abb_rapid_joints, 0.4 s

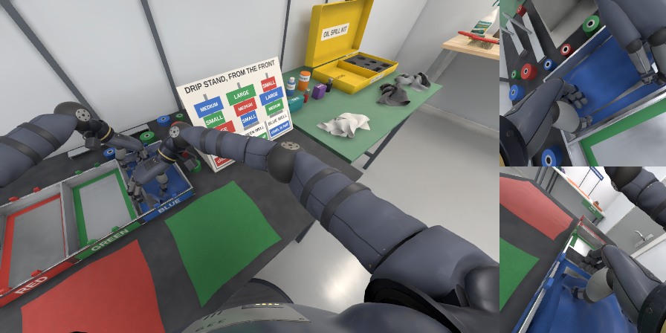R joints 73 -13 -84 48 123 -63 -75, 449 259 29, -15 27 -95, -49 82 31, 40, tips 15 18 125, 21 73 125, 4 74 126, -13 73 122, -27 76 109. L joints 77 53 -79 73 95 -74 -42, 586 350 28, -16 27 -95, -48 82 31, 24, tips 15 -27 125, 21 -67 126, 4 -67 125, -13 -67 122, -28 -69 109. Torso joints 641. Base. Head -8 50. Camera 126 -10 508, 64 -9 -77, -14 -99 0
T_ROB_R: MoveAbsJ [72.8,-13.1,-83.7,47.7,123.0,-63.3,-75.3], vmax, fine, tool0;
T_ROB_R: g_MoveTo 40.2;
T_ROB_R: Set_thumb [15.0,18.3,124.6];
T_ROB_R: Set_index [21.1,73.2,125.1];
T_ROB_R: Set_middle [4.2,73.8,125.5];
T_ROB_R: Set_ring [-12.8,73.2,121.5];
T_ROB_R: Set_little [-27.2,75.9,109.3];
T_ROB_L: MoveAbsJ [76.9,52.7,-78.7,72.8,95.0,-74.1,-42.3], vmax, fine, tool0;
T_ROB_L: g_MoveTo 24.4;
T_ROB_L: Set_thumb [14.9,-27.5,124.6];
T_ROB_L: Set_index [20.8,-67.3,125.8];
T_ROB_L: Set_middle [4.1,-66.5,125.4];
T_ROB_L: Set_ring [-12.6,-66.9,121.7];
T_ROB_L: Set_little [-27.7,-68.5,109.0];
Set_torso [641.0];
Set_base [0.0,0.0,0.0];
Set_head [-7.9,50.0];

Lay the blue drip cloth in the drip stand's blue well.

T_ROB_R: MoveAbsJ [73.7,-12.7,-83.2,48.9,122.8,-63.4,-73.9], vmax, fine, tool0;
T_ROB_R: g_MoveTo 43.1;
T_ROB_R: Set_thumb [14.0,16.3,124.5];
T_ROB_R: Set_index [21.0,73.8,125.2];
T_ROB_R: Set_middle [4.2,73.7,125.6];
T_ROB_R: Set_ring [-12.8,73.4,121.5];
T_ROB_R: Set_little [-27.2,76.1,109.2];
T_ROB_L: MoveAbsJ [77.9,53.0,-78.3,73.4,95.1,-75.4,-41.7], vmax, fine, tool0;
T_ROB_L: g_MoveTo 24.2;
T_ROB_L: Set_thumb [14.9,-27.6,124.6];
T_ROB_L: Set_index [20.8,-66.4,125.9];
T_ROB_L: Set_middle [4.1,-65.8,125.5];
T_ROB_L: Set_ring [-12.4,-66.5,121.7];
T_ROB_L: Set_little [-27.9,-68.5,109.1];
Set_base [0.1,0.0,0.0];
